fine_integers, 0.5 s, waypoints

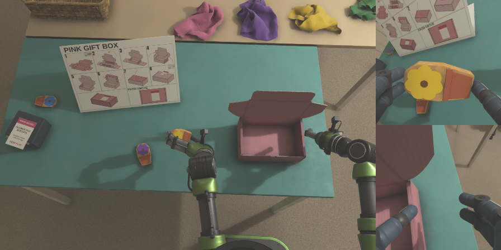R 575 -171 131, 56 -10 -82, -10 -99 5, 56, tips 0 -37 145, 12 36 146, -12 36 146. L 524 341 154, 60 58 -55, 21 -78 -59, 86, tips 0 51 145, 12 -51 146, -12 -51 146. Base. Camera 131 297 1309, 36 2 -93, 4 -100 0
57523,-17062,13111,29254,-1296,8988,5554,0,-3685,14529,1152,3566,14644,-1151,3592,14628,52399,34057,15393,-23003,252,-8834,8555,0,5134,14533,1152,-5126,14641,-1151,-5137,14617,0,0,0

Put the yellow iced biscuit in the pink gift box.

57530,-17059,13111,29258,-1296,8988,5571,0,-3739,14547,1151,3563,14651,-1151,3628,14635,56792,23285,19976,-16182,11734,-11061,7111,0,4282,14544,1152,-4392,14656,-1151,-4414,14633,18,6,1
